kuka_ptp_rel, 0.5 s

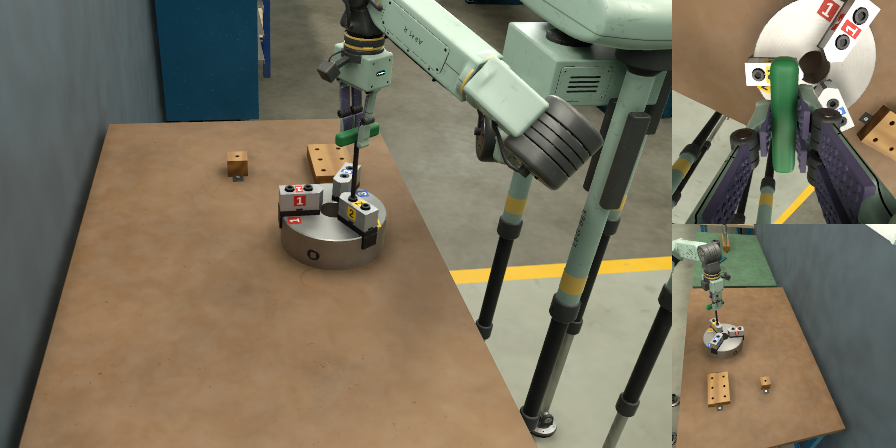R joints -77 110 52 123 51 108 -90, 522 41 1064, 0 0 -100, 51 -86 0, 17. Torso joints 618. Base. Camera 745 1013 1544, -16 -82 -55, -99 16 5

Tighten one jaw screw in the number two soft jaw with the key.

PTP_REL {A1 0.12, A2 -0.60, A3 -0.27, A4 0.32, A5 0.26, A6 0.27, A7 59.69}
GRIP(0.0)
SET_torso({t1 0.8})
